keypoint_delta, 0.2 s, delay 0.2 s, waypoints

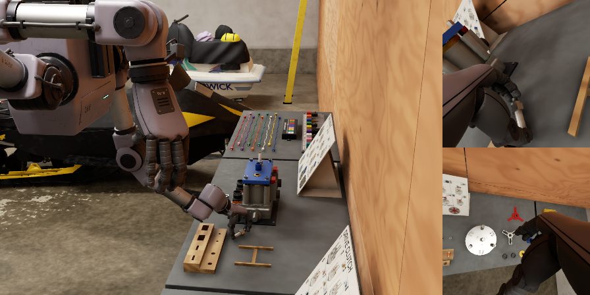R -118 301 798, -36 89 29, 61 46 -64, 96, tips 15 -12 123, 26 105 124, 5 106 125, -16 106 122, -40 102 103. L 48 930 1675, 6 100 7, -72 9 -68, 56, tips 15 -11 125, 24 -81 125, 5 -83 126, -12 -41 59, -27 -39 54. Base. Camera 1753, -1 33 94, 100 2 0

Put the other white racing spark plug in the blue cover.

R500501499500498502500499503t500500500 L505500502497499513512500477t501497500i500502500m500501500r500501503l500501502 B500500500
